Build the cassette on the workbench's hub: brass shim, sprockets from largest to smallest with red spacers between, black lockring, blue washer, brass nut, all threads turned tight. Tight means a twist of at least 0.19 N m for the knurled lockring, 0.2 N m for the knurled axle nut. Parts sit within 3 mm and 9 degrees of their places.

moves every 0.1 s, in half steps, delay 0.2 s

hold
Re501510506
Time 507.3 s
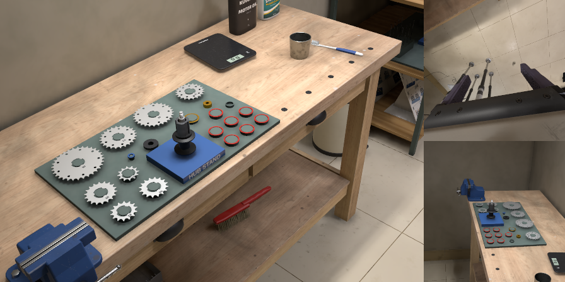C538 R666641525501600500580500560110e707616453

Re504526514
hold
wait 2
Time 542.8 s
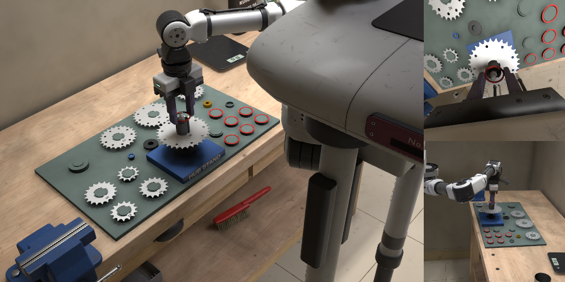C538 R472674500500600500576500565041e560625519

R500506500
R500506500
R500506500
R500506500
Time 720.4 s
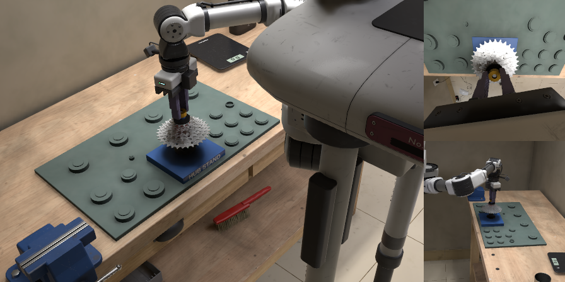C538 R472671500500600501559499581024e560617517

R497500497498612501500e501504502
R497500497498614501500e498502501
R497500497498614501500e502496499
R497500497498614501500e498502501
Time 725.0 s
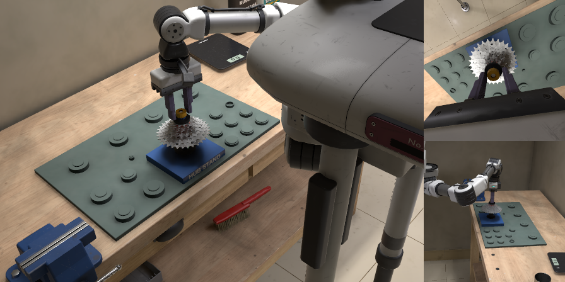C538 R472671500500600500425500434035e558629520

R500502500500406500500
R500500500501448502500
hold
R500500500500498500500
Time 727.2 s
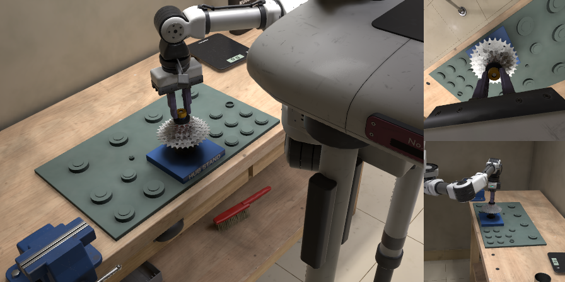C538 R472671501500600501407500463024e559623519

R497500497498610501500e503460486
R497500497498610501500e500486496
R497500497498610501500
R497500497498610501500e498502501
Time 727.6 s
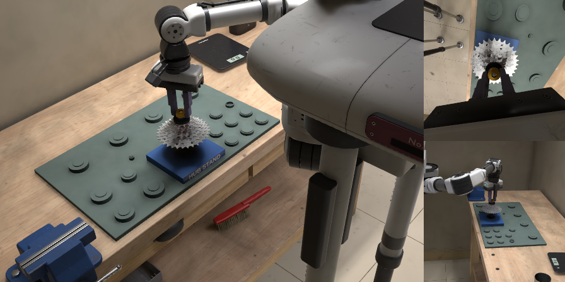C538 R472672501500600500409500542024e561615516

R495500498498612501500e498502501
R495500498498612501500
R495500498498610501500e496504502
R495500498498610501500e497508503
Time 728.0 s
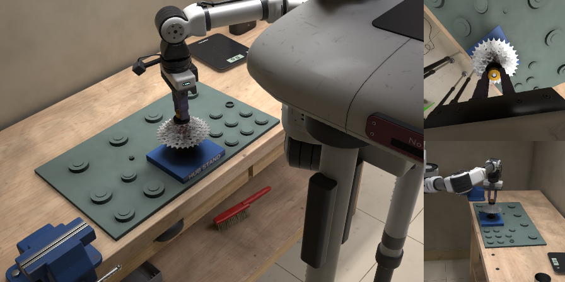C538 R472672500500600501469500595024e561614516

R496500500498610501500e498514505
R496500500498612501500
R494500500498612501500e499506503
R494500500500610500500
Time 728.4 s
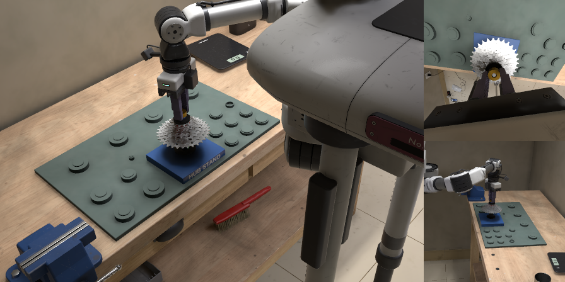C538 R472672500501600500547499588024e560614516

R496500502501610502500e500502500
R496500502501612502500e501506502
R496500502500612500500e500510504
R496500502500610500500e501504502
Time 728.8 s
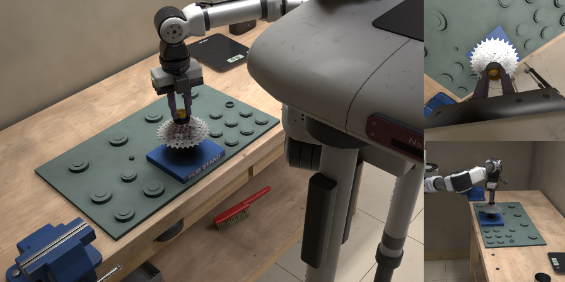C538 R472672500501600500597499526024e560614515

R496500502500610500500
R498500501500612500500
R498500501500594500500
R498500501500552500500
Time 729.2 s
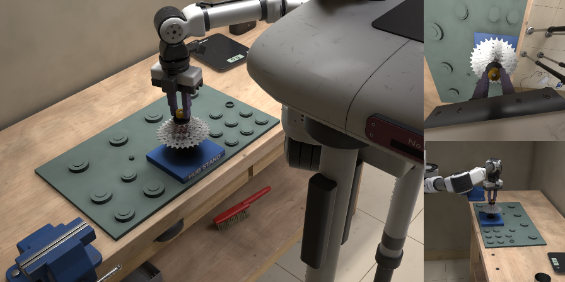C538 R472672500500600500585500447024e560613515

hold
hold
R500500500500500500511
hold
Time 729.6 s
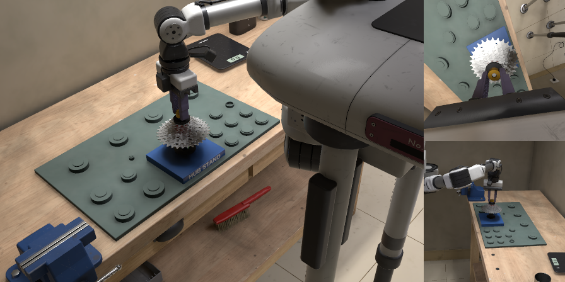C538 R472672500500600500555500416024e560609514

hold
hold
hold
hold
R500500500500498500500
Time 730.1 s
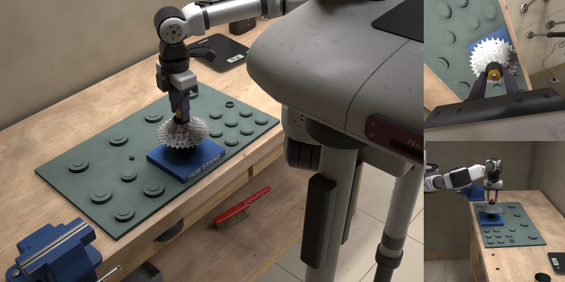C538 R472672500500600500555500416035e560609514

R500500500500464500500e502510506
R500500500500420500500
R500500500501394502500e500540515
R498502501501390502500
R500500500500390500500
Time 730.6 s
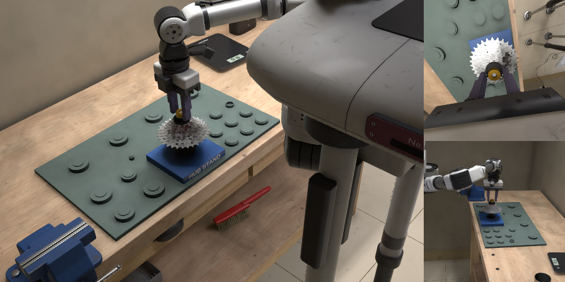C538 R472672500500600500576500435035e560612515

R500500500500390500500e492538512
R501500502502388499500
R500500500502388499500
R500502500500390500500e490534508
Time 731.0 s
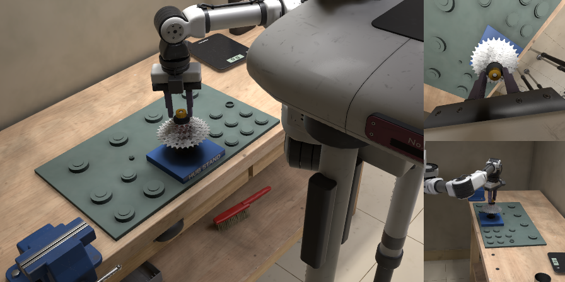C538 R472672500500600500600500510035e560621518

R500502500500390500500
R500500500501390502500e497518503
R500500500501390502500e501492497
R500500500502390499500
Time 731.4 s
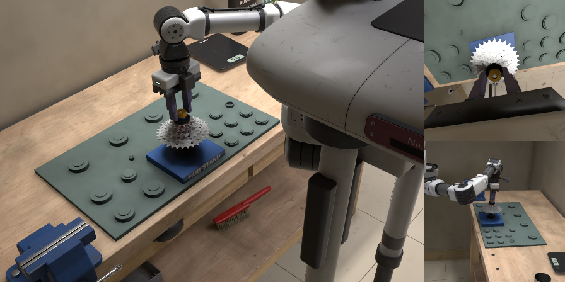C538 R472672500500600500561500579035e558629520

R500500500502388499500e497492499
R500500500500388500500e502494499
R503500501501390502500e503510501
R500500500501390502500e497500499
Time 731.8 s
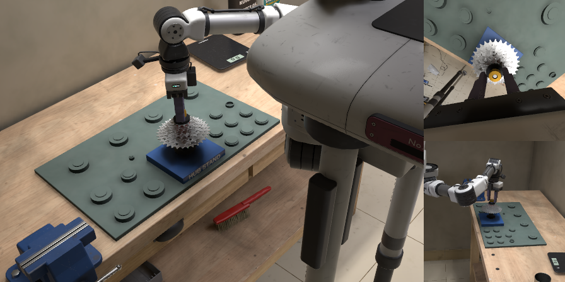C538 R472672500500600500484500599035e558629520

R498500501502390499500e500494500
R500500500502390499500e496504502
R500500500501388502500e504496498
R500500500501388502500e504496498
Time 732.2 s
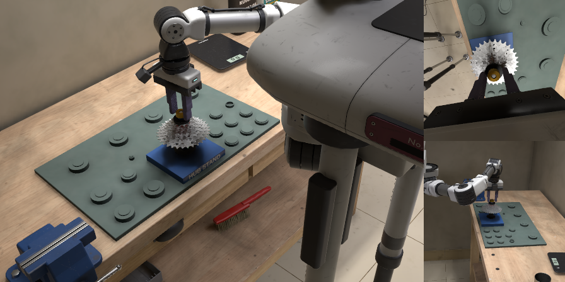C538 R472672500500600500417500556035e558629520

R500500500500390500500e496508502
R499500498500390500500e500498500
R500500500500390500500e502494499
R502500499503388501500e502498499
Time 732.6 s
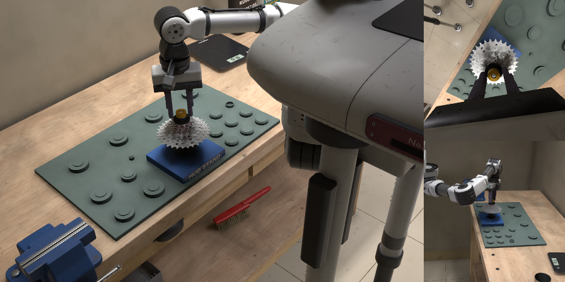C538 R472672500500600500402500478035e558630520

R500500500501388502500e502498499
R500500500500390500500e501506502
R500500500500394500500e495518504
R500500500501426502500
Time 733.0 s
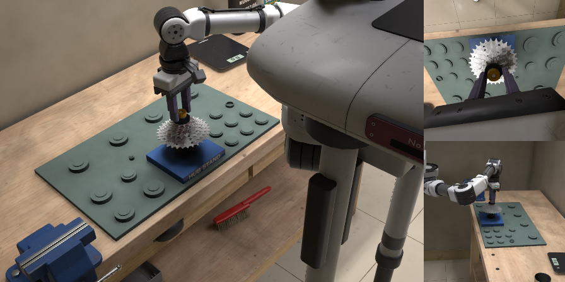C538 R472672500500600500449500414035e558629520

R498500501501468502500
hold
R500500500
R500500500500502500473
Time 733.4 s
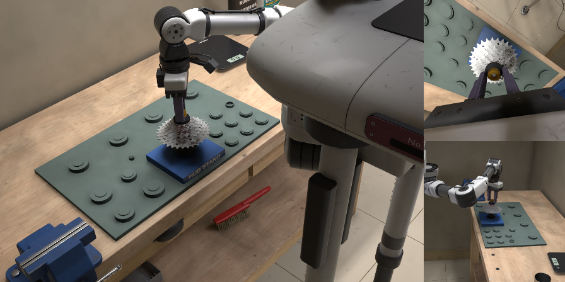C538 R472672500500600500500500400035e558632521

hold
hold
hold
hold
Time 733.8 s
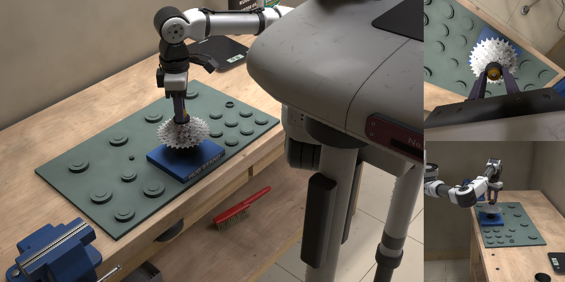C538 R472672500500600500500500400027e557632521

R502500499
R502500499499502498500
R502500499499536498500
R502500499500580500500e504474494
R502500499500604500500
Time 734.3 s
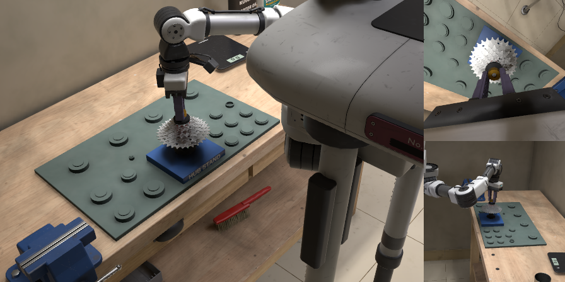C538 R472672500500600500499500400025e557632521

R501500497497610499500e507462491
R501500497497612499500
R501500497497612499500e506460489
R501500497497612499500
